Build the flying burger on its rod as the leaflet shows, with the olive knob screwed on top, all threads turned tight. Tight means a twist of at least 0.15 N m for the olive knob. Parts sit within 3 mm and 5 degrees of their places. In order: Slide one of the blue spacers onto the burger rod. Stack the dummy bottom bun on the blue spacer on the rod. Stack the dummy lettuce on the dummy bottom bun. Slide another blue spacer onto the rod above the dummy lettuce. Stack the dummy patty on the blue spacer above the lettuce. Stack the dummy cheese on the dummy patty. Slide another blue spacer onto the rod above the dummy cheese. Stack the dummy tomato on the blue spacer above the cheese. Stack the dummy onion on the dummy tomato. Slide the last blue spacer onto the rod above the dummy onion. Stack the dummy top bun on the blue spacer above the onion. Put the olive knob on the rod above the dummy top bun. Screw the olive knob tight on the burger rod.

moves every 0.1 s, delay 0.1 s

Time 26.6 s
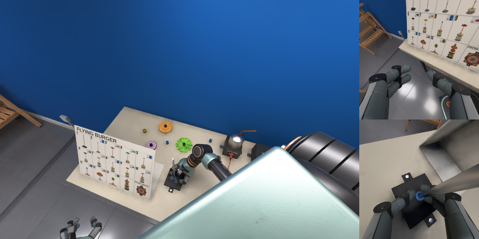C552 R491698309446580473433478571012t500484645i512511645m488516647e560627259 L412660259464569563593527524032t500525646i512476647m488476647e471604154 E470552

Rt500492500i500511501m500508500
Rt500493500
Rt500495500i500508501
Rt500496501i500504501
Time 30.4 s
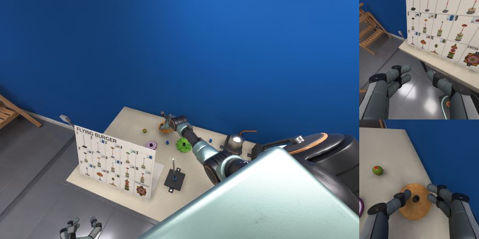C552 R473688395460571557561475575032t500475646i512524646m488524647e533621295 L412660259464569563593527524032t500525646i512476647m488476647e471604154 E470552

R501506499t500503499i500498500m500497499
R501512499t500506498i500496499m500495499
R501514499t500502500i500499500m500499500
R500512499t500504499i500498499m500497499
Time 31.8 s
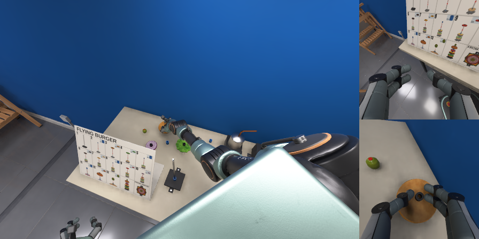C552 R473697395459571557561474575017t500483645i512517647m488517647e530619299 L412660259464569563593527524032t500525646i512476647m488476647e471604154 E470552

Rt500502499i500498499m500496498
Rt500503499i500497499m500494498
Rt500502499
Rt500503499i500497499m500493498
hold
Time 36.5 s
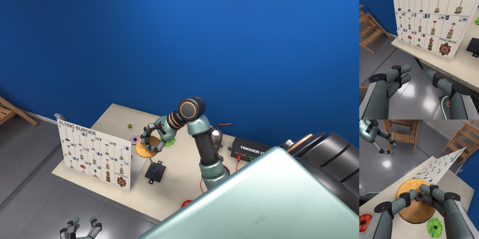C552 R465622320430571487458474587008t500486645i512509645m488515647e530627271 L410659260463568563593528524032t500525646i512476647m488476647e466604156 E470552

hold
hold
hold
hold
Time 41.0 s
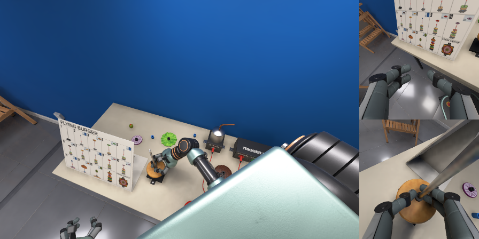C552 R467684319431571487457475587008t500486645i512509645m488515647e546628259 L412660259464569563593527524032t500525646i512476647m488476647e471604154 E470552

R500509499
R501504499t500502499i500502501m500496499
R500501500
hold
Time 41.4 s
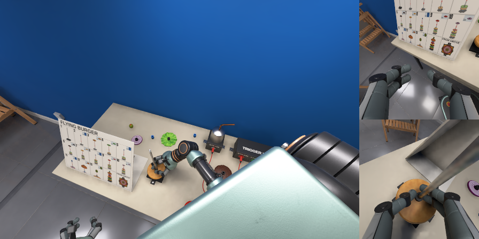C552 R467689319431571487458474587008t500486645i512509645m488515647e546628260 L412660259464569563593527524032t500525646i512476647m488476647e471604154 E470552

Rt500503499
Rt500502499m500497499
Rt500501500m500499500
Rt500499500m500501500
Rt500498500i500502500m500502500
Rt500496500i500504500m500503500
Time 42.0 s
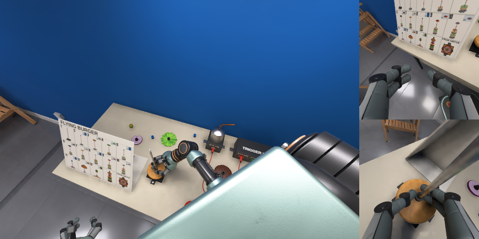C552 R466689319431571487458475587010t500486645i512511646m488516647e546628260 L412660259464569563593527524032t500525646i512476647m488476647e471604154 E470552

Rt500495500i500505500m500505500
Rt500489500i500511500m500508499
Rt500487501
Rt500488501
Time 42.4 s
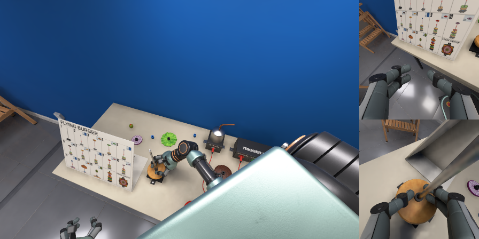C552 R466689319431571487458474587023t500480644i512519646m488522647e546628260 L412660259464569563593527524032t500525646i512476647m488476647e471604154 E470552

R501500499t500490501m500501500
Rt500491501
Rt500493502i500501501
hold
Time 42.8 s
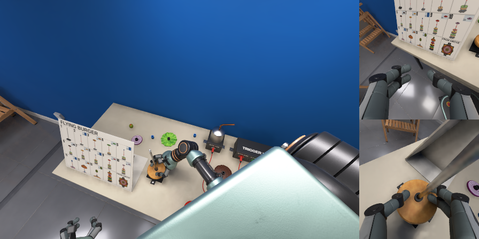C552 R466688319431571487458475587035t500472645i512524647m488524646e546628260 L412660259464569563593527524032t500525646i512476647m488476647e471604154 E470552

R501500500t500496502
R501500500
R502497502t500497501
R505494504t500498501
R510489507t500501500
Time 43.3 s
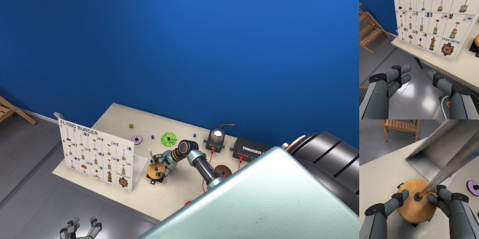C552 R467688320431571487458475587037t500470646i512524647m488524646e546628261 L412660259464569563593527524032t500525646i512476647m488476647e471604154 E470552

R515485508t500505499
R519481509t500505499
R521480509
R517486510500503500500t500502500
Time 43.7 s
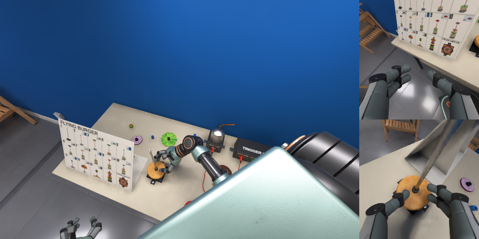C552 R473682323431571487458474587034t500473646i512524647m488524646e552628263 L412660259464569563593527524032t500525646i512476647m488476647e471604154 E470552

R512493514500508500500
R511497526500513500500
R512499537500516500500
R509502541500517500500
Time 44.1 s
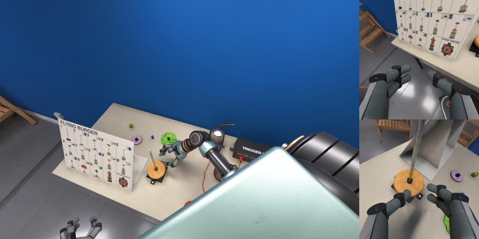C552 R479678331430571495467475591032t500475646i512524647m488524646e560627266 L412660259464568563593527524032t500525646i512476647m488476647e471604154 E470552

R505505542500518500500
R500508539501519500500
R497511538501519500500
R496515536500519500500
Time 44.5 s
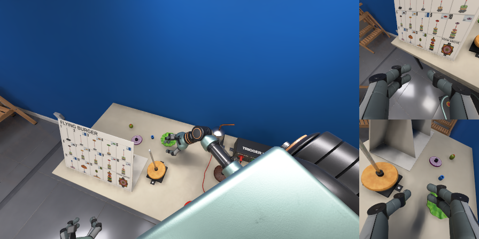C552 R481680349431571513492475596032t500475646i512524647m488524646e560627273 L412660259464569563593527524032t500525646i512476647m488476647e471604154 E470552

R496516535500519499500
R498516534501518499500
R500515530501516500500
R501511520500512500500
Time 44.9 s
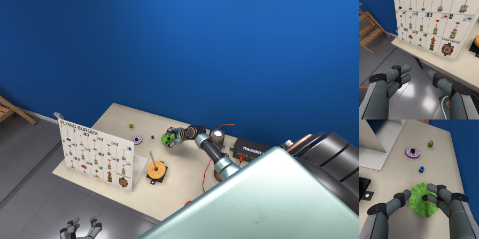C552 R480687365438572532519475595032t500475646i512524647m488524646e553627279 L412660259464569563593527524032t500525646i512476647m488476647e471604154 E470552

R501506511500508500500
R501501504501505500500
hold
R500499498
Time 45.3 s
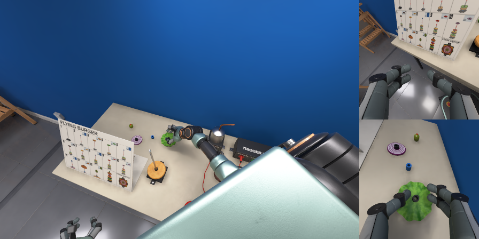C552 R480691372442571540532475591032t500475646i512524647m488524646e549627281 L412660259464569563593527524032t500525646i512476647m488476647e471604154 E470552

hold
hold
hold
R500506499t500501499i500498499
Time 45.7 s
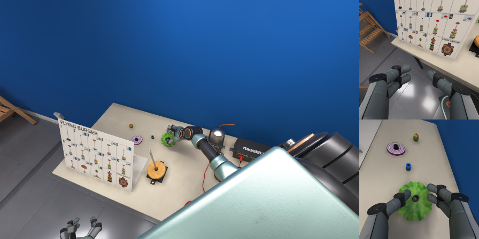C552 R480691372442571540532474591032t500475646i512524647m488524646e549627281 L412660259464569563593527524032t500525646i512476647m488476647e471604154 E470552

R499513499t500505499i500496499m500497500
R499514499t500503500
R499512499t500501500i500499500m500499500
R500510499t500504499i500496499m500496499
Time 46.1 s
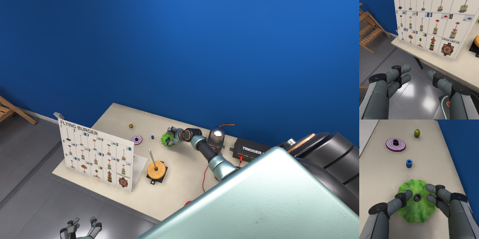C552 R480696371442571540532475591026t500478645i512521646m488522646e548626282 L412660259464569563593527524032t500525646i512476647m488476647e471604154 E470552

R501509499t500501500i500499500m500499500
R501505499t500504499i500498499m500497499
Rt500498501i500502501m500501501
Rt500501500i500499500m500499500
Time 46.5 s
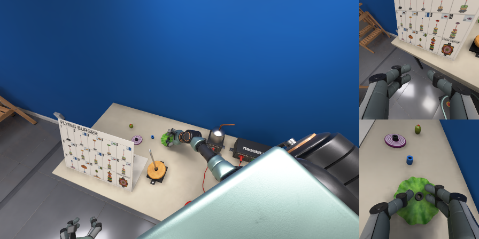C552 R480699371442571540532474591023t500480645i512520646m488520646e546626283 L412660259464569563593527524032t500525646i512476647m488476647e471604154 E470552

Rt500498501i500501501m500500501
Rt500503500i500497500m500497500
R500501500t500504500i500496500m500496500
R500502500t500504500i500496500m500495500
R500502500t500504500i500496500m500495500
R500502500t500504500i500496500m500495500
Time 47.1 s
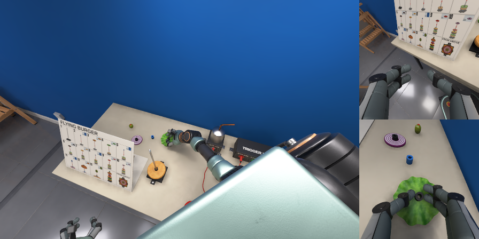C552 R479700372442571540532474591015t500484645i512516646m488516647e546626283 L412660259464569563593527524032t500525646i512476647m488476647e471604154 E470552

Rt500499500i500499500m500499499
Rt500502499i500499499m500496498
Rt500503499i500499499
Ri500498499m500495499
R501501499
hold
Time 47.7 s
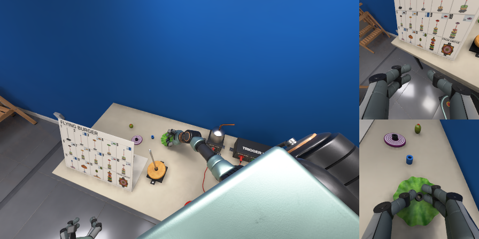C552 R479700372442571540532474591010t500486645i512512645m488516647e546626284 L412660259464569563593527524032t500525646i512476647m488476647e471604154 E470552

Rt500503499i500499500m500494498
R501499499
R500495499
R500488500t500502499
R500480499500498500500t500501500i500501501m500496499
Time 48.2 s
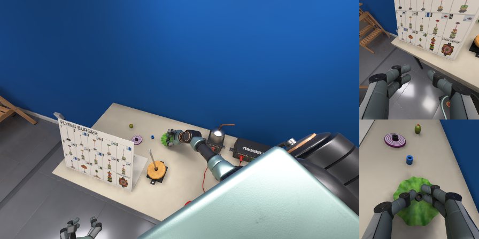C552 R479698372442571540532474591010t500486645i512511645m488515647e547626282 L412660259464569563593527524032t500525646i512476647m488476647e471604154 E470552

R500472497500496500500
R497464494500493500500m500497499
R495456490500491500500t500503499
R494453486500489500500
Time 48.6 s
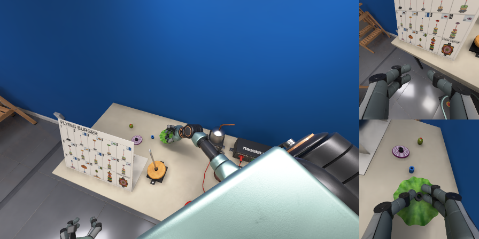C552 R478686370440571536525474593011t500485645i512512646m488515646e550627281 L412660259464569563593527524032t500525646i512476647m488476647e471604154 E470552

R494452483500488500500
R494452480500487500500i500499499m500496499
R495452479500487501500t500504499
R496453478500486501500m500495499
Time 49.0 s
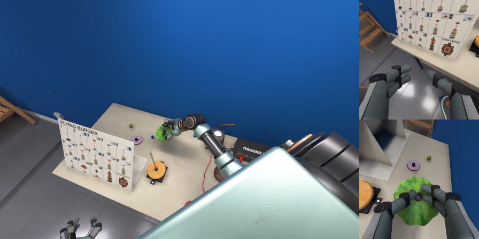C552 R476665362435572525508474596011t500485645i512512646m488515647e554627279 L412660259464569563593527524032t500525646i512476647m488476647e471604154 E470552

R497453476500486500500t500505499i500499500
R497453475500485500500t500504498m500494498
R496456474499485500500t500505498i500498500
R495457470499485501500
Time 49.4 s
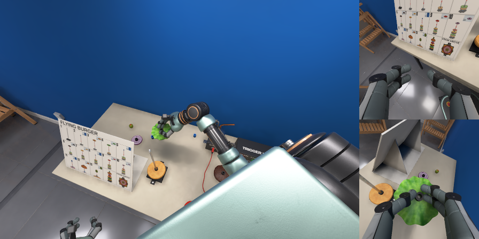C552 R475645351431572510487474596009t500486645i512511645m488515647e557626281 L412660259464569563593527524032t500525646i512476647m488476647e471604154 E470552

R495460467499484501500
R493466463500483500500
R490473459500483500500
R487484457500485500500
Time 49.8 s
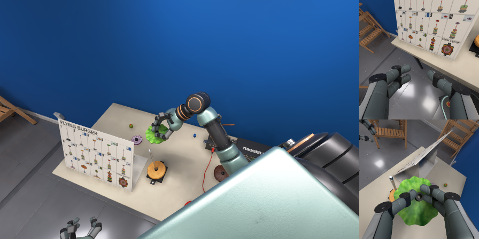C552 R472630336430571494465474590008t500487645i512509645m488515647e554626284 L412660259464569563593527524032t500525646i512476647m488476647e471604154 E470552

R487496460499487500500
R490503469499491500500t500503499i500501500
R494505479500495500500t500502500i500502501m500495499
R498504489500497500500
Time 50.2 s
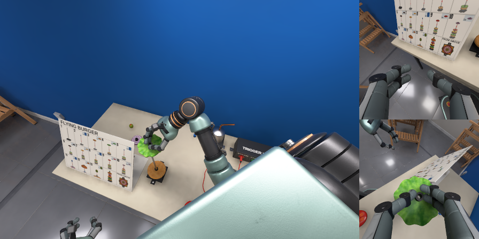C552 R468628321432571482451474583009t500486645i512510645m488515647e542628274 L412660259464569563593527524032t500525646i512476647m488476647e472604154 E470552

R500501497t500503499
Rm500496499
hold
hold
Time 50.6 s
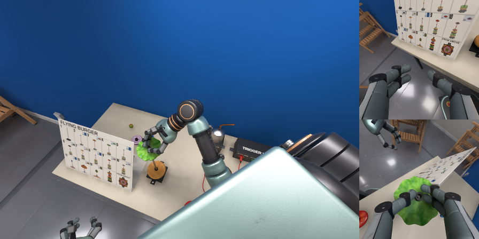C552 R467629319433571481450474582010t500486646i512511646m488515647e539628270 L412660259464569563593527524032t500525646i512476647m488476647e471604154 E470552

R500502499
R500504499
R500505499
R500505499
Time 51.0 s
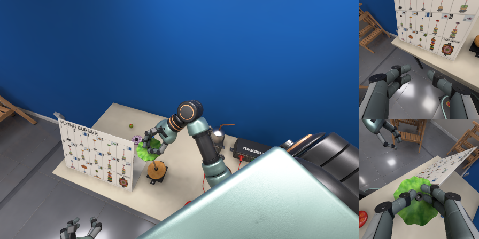C552 R467630319433572481449474582010t500486646i512511646m488515647e539628270 L412660259464569563593527524032t500525646i512476647m488476647e471604154 E470552

R500504499
R500503499
R501502500
hold
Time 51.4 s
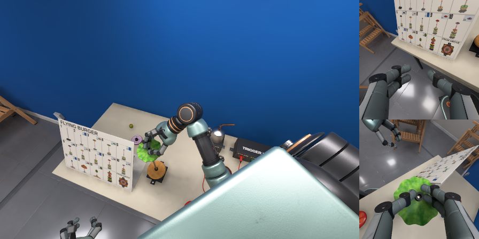C552 R467632319433571481450474583010t500486646i512511646m488515647e540628269 L412660259464569563593527524032t500525646i512476647m488476647e471604154 E470552

hold
R500499499
hold
R500500499
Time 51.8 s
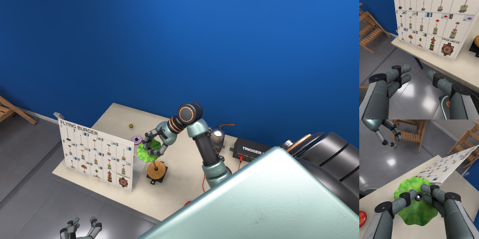C552 R467632319433571481450474583010t500486646i512511646m488515647e540628269 L412660259464569563593527524032t500525646i512476647m488476647e471604154 E470552

R501507499
R501514500
R501519500
R501523499
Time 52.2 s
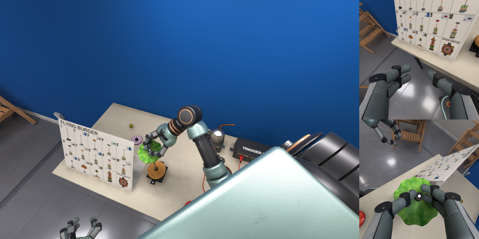C552 R467637319433571481450474582010t500486646i512511646m488515647e541628268 L412660259464569563593527524032t500525646i512476647m488476647e471604154 E470552

R501530499
R500536500
R500540500
R501543499
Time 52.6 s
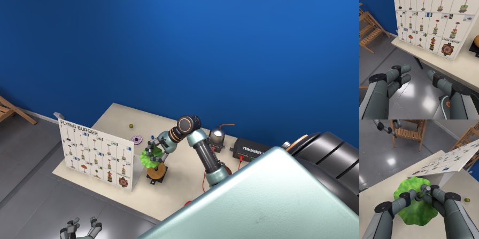C552 R467653319433571481449475582010t500486646i512511646m488515647e544628263 L412660259464569563593527524032t500525646i512476647m488476647e471604154 E470552

R501543500
R500543500
R500543499
R501538499
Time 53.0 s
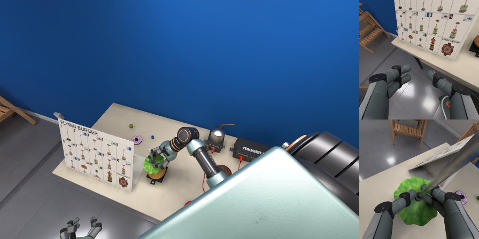C552 R467670319433571481449475582010t500486646i512511646m488515647e546628262 L412660259464569563593527524032t500525646i512476647m488476647e471604154 E470552

R501530500
R500522500
R500514500
R500510499
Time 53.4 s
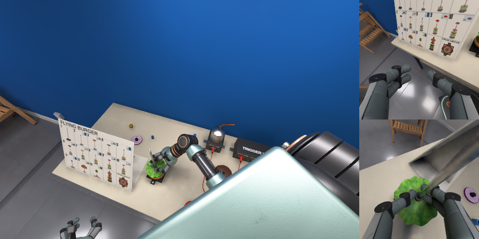C552 R467683319433571481450475582010t500486645i512511646m488515647e546628263 L412660259464569563593527524032t500525646i512476647m488476647e471604154 E470552

hold
R501500500
hold
hold
Rt500502499m500497499
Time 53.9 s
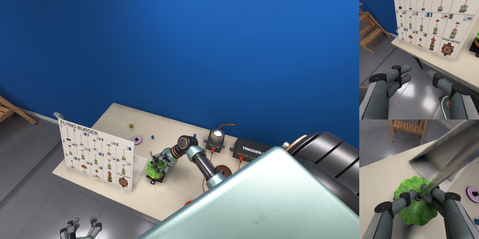C552 R467684319433571481450474583010t500486645i512511646m488515647e546628263 L412660259464569563593527524032t500525646i512476647m488476647e471604154 E470552

Rt500501500m500499500
Rt500499500i500501500m500501500
Rt500498500i500503500m500502500
Rt500497500i500504500m500503500
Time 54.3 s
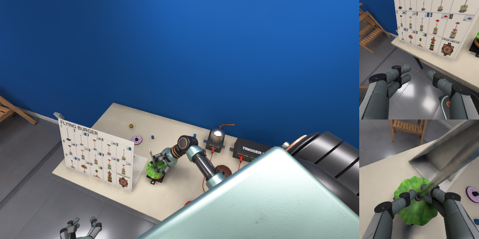C552 R467684319433571481450474583011t500485646i512511646m488515648e546628263 L412660259464569563593527524032t500525646i512476647m488476647e471604154 E470552

Rt500495500i500505500m500504500
Rt500489499i500510500m500508499
Rt500489499
Rt500490500
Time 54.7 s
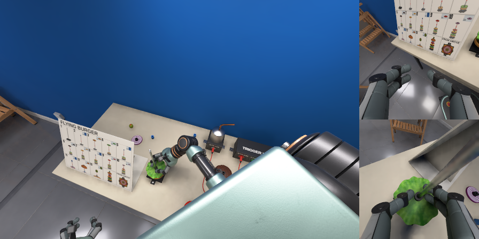C552 R467684319433571481450474583021t500480645i512517646m488520647e546628263 L412660259464569563593527524032t500525646i512476647m488476647e471604154 E470552

Rm500502500
hold
hold
R500500499t500497501
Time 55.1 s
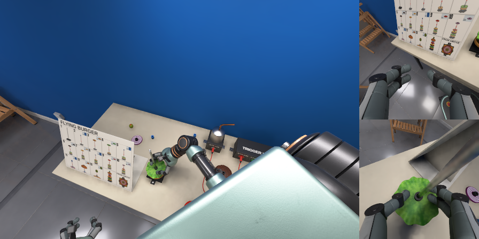C552 R467684319433571481450474583034t500473645i512523646m488524647e546628263 L412660259464569563593527524032t500525646i512476647m488476647e471604154 E470552

R500499500t500498501i500501500
R500498501
R502496502t500499501
R505492504t500501501
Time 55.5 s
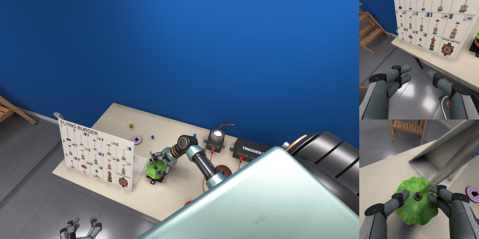C552 R467684320433572481450475583035t500471645i512524646m488524647e546628263 L412660259464569563593527524032t500525646i512476647m488476647e471604154 E470552

R510488507t500503500
R514485510t500503500
R518482511
R518480511500501500500t500502500
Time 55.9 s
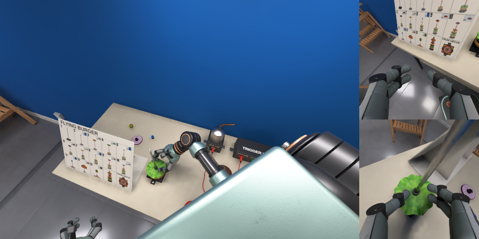C552 R471680323433572481450474583034t500473646i512524646m488524647e550628266 L412660259464569563593527524032t500525646i512476647m488476647e471604154 E470552

R512484512500504500500
R503491516500508500500
R493495528500513499500
R487497540500516498500
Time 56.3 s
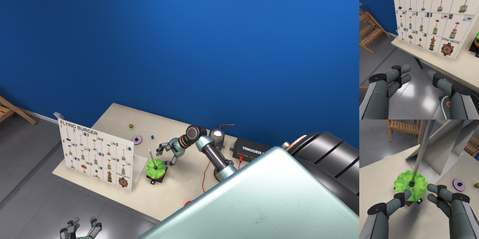C552 R475673328432572485455475585032t500475646i512524646m488524647e555628269 L412660259464568563593527524032t500525646i512476647m488476647e471604154 E470552

R483502546500518498500
R482508547500519498500
R481513543501518498500
R479517541501519497500
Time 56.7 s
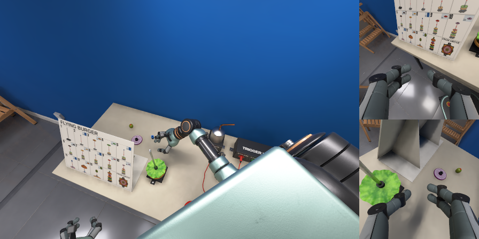C552 R468675350433574505480476595032t500475646i512524646m488524647e545627279 L412660259464569563593527524032t500525646i512476647m488476647e471604154 E470552

R479521538500519496500
R478523536499519496500
R479524532499517496500
R482522528499516496500
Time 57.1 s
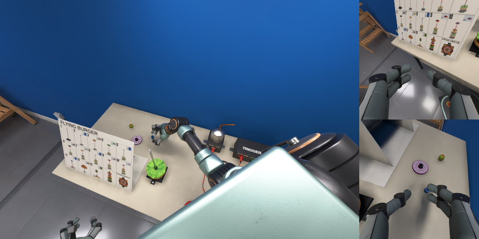C552 R458685367440577521506478597032t500475646i512524646m488524647e531623289 L412660259464569563593527524032t500525646i512476647m488476647e471604154 E470552

R488515519500513497500
R494508509500508498500
R499503502500504499500
hold
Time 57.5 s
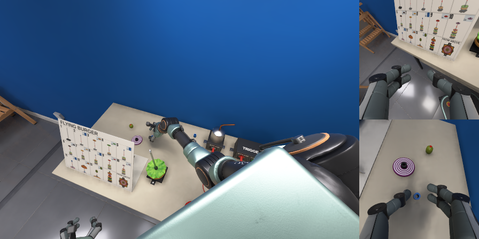C552 R454691374447580529520478596032t500475646i512524646m488524647e526620293 L412660259464569563593527524032t500525646i512476647m488476647e472604154 E470552

hold
R500499499
R500500499t500504500i500497501m500496500
R500505499t500503499i500499500m500498500
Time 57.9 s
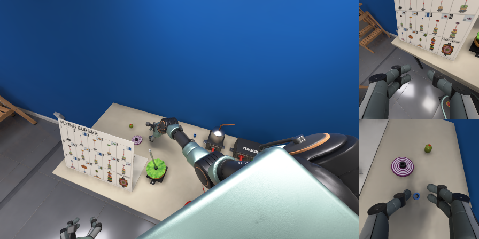C552 R454691375448580530521478595032t500475646i512524646m488524647e525620294 L412660259464569563593527524032t500525646i512476647m488476647e471604154 E470552

R501512498t500506498i500496499m500496499
R501514498t500502500i500499500m500499500
R501512498t500504499i500497499m500497499
R501510499t500499500i500500501m500499500
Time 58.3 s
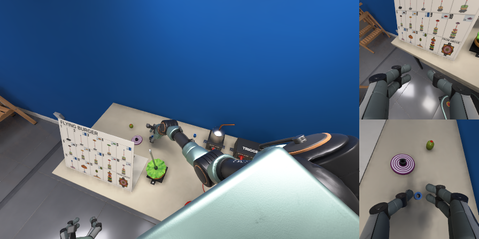C552 R454696374448580530521478595024t500480645i512521646m488521646e524619295 L412660259464569563593527524032t500525646i512476647m488476647e471604154 E470552

R501508500t500498500i500499500
R501505500t500498501
R501501499i500499500
hold
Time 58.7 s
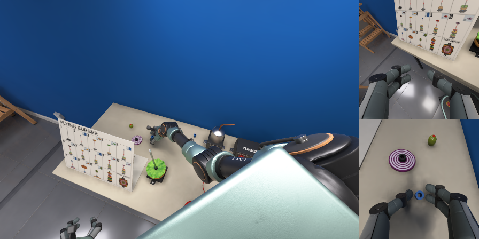C552 R454700374448580530521478595024t500479645i512521646m488520646e523617297 L412660259464569563593527524032t500525646i512476647m488476647e471604154 E470552

hold
R500500499t500504500i500496500m500497500
R499501499t500505500i500495500m500496500
R499501500t500505500
R499501500t500505500i500495500m500496500
